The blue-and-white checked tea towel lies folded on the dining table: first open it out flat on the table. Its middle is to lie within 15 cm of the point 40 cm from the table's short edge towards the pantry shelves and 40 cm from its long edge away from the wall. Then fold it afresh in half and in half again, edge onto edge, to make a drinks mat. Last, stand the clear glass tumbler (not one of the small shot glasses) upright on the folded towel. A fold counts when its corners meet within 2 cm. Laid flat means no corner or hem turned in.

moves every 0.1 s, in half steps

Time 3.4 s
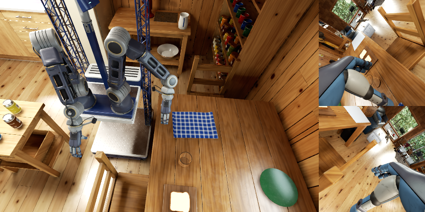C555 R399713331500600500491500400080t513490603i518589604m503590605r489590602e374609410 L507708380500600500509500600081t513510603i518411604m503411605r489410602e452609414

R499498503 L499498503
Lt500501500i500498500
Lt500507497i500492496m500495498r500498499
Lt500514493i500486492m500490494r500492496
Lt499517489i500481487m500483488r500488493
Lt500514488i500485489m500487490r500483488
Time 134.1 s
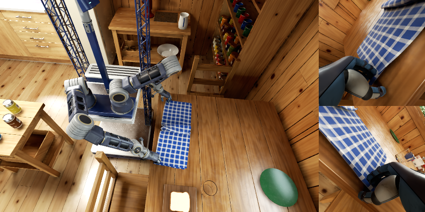C555 R495777337503600499599497483030t513517605i518560606m503561605r490561602e405679343 L516777461504600499402504521033t512485605i518440605m503439605r490440602e517663438

R503500501t499504500i500494500m500496501r500494500 L506502500t500495500i500505500m500505500r500505500
R503500501t499504500i500493500m500496501r500495500 L506502500t500495500i500505500m500504500r500505500
R504502500t500505500i500493500m500495500r500494500 L506504500t500495500i500505500m500504500r500505500
R504502500t500505500i500493500m500494500r500494500 L506504500t500494500i500505500m500504500r500505500
R504502500t500505500i500492499m500495500r500494500 L506504500i500505500m500504501r500506500
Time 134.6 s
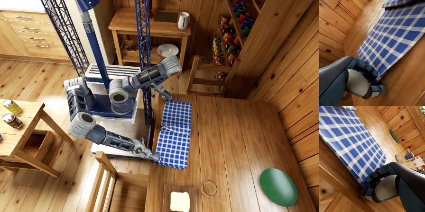C555 R496777337503600499599497483016t513524605i518552606m503554605r490552602e407678344 L518777460503600499402503521023t512482605i518447605m503446605r490448602e517662437

R503502501t500505500i500492499m500495500r500494500e517492511 L506504500t500493500i500505500m500504501r500506500
R503502501t500505500i500492499m500495500r500494500e517492511 L506504500t500492500i500505500m500504501r500506500
R504502500t500506499m500495500r500494500e512494508 L506504500t500492499i500505500m500505500r500506500
R504502500t500507500i500494499m500495500r500494500e510500505 L506504500t500491499i500506500m500505500r500506500
R504502500i500495499m500495500r500494499e508500505 L504504499t500492499i500505499m500505500r500506500
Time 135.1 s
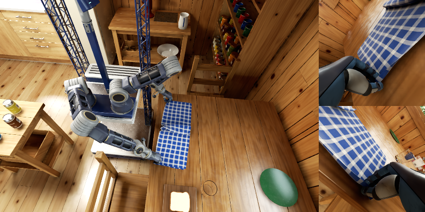C555 R498777336502600499599497483003t513529605i518542605m503547605r490543603e411677347 L520777460504600499402504521007t512474605i518456605m503454605r489457603e518662436

R504502500t500507500i500496499m500495500r500495499e508500505 L504504499i500505499m500504500r500505499
Rt500503499m500494500e505502502 Lt501498499i500505498m500505500
R499500503m500494500 L500502500i500504499m500505500
R499490503t501514496i498493497m500497498 L500490500i500504499m500505500
R498476501t503531487i497485492m501494495e494484502 L498476501t501489497i499503499m500501499
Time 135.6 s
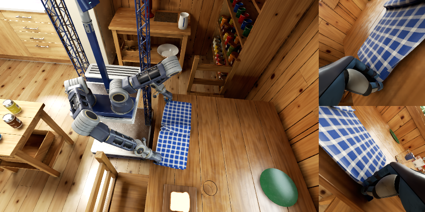C555 R498776336502600499599498483000t513529606i518541605m503541606r490538602e412676347 L521776460503600499402504521001t513474605i518460605m503460605r489462602e517661435

R499464503t506544475i496477486m501490492e483484496 L499466503t503473489i498512494m501505496
R498462501t507546470i496473483m501487492e481484494 L499462503t505461478i497520488m501509493
R498464501 L499466503t506459474i497524485m501511493
R499470503 L498472501
R499482503 L498482501
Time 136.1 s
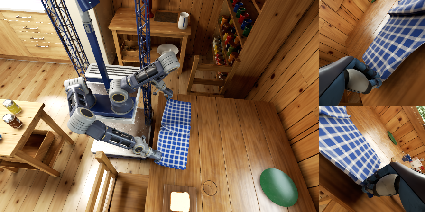C555 R498768336502600499599498483000t513532605i518543606m504543606r490538602e408671347 L520768460503600499402504521000t513468604i518458605m504461604r489462602e513652433

Lt506461474
Li497526484
hold
R498494501 L500496504t506461474
R498476494 L497478510500498504500
R498456488501498502500 L494456517502496510500
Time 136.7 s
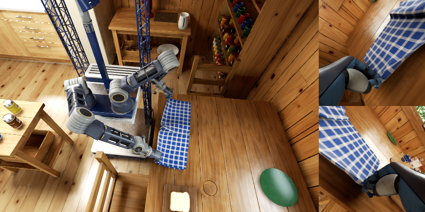C555 R498765336502600499599498483000t513532605i518543606m504543606r490538602e407670347 L520765460502600499402502520000t513468604i518458606m504461604r489462602e511649433

R496436482 L490438525504496516500e458436473
R493426481501496502500 L487428528503496518500e448430470
R489420481501496502500 L481424529503494518500
R483422483501496504500 L473424525503494520500
R478424487500496506500 L468426523502496523500
